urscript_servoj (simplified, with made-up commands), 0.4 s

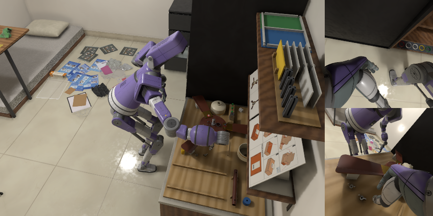R joints 103 70 -61 57 112 -110 -110, 446 -483 879, 0 -3 -100, -22 98 -3, 10, tips 15 29 124, 15 64 125, 6 44 75, -10 40 67. L joints -10 46 0 96 67 -56 18, 122 312 519, -59 -53 -61, -65 -12 75, 96, tips 15 12 123, 21 -106 124, 4 -106 125, -13 -107 122. Torso joints 326. Base. Camera 158 -1440 2181, 0 71 -71, 100 -1 -1
right: servoj([1.8024, 1.2161, -1.0669, 1.0010, 1.9526, -1.9130, -1.9188])
right: rq_move(229)
right: set_thumb([0.015, 0.029, 0.124])
right: set_index([0.015, 0.064, 0.125])
right: set_middle([0.006, 0.044, 0.075])
right: set_ring([-0.010, 0.040, 0.067])
left: servoj([-0.1804, 0.7969, -0.0061, 1.6686, 1.1739, -0.9769, 0.3070])
left: rq_move(0)
left: set_thumb([0.015, 0.012, 0.123])
left: set_index([0.021, -0.106, 0.124])
left: set_middle([0.004, -0.106, 0.125])
left: set_ring([-0.013, -0.107, 0.122])
set_torso([0.326])
set_base([0.000, 0.000, 0.0000])

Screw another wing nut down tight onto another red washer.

right: servoj([1.7433, 1.2289, -1.0658, 0.9705, 1.9717, -1.8861, -1.9813])
right: rq_move(228)
right: set_thumb([0.015, 0.030, 0.124])
right: set_index([0.015, 0.065, 0.125])
right: set_middle([0.006, 0.044, 0.074])
